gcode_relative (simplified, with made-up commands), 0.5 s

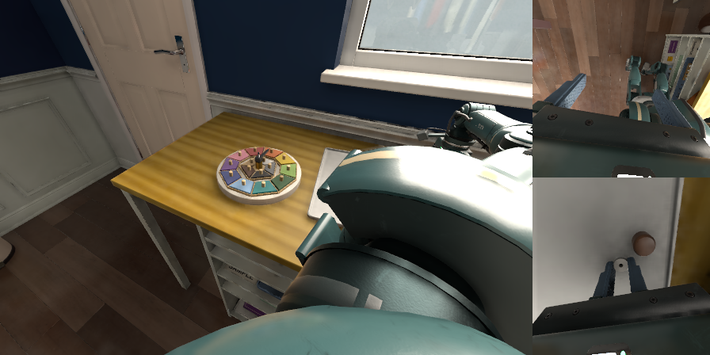R -33 -803 16, 0 0 -100, 38 -93 0, 22. L 276 312 423, 0 0 -100, 0 -100 0, 110. Base. Head -52 40. Camera 82 -67 445, 47 -60 -64, -79 -61 0

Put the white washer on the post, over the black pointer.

T1 G91 G1 X1.7 Y1.3 Z30.7 A0.0 B0.0 C0.0 S0.0
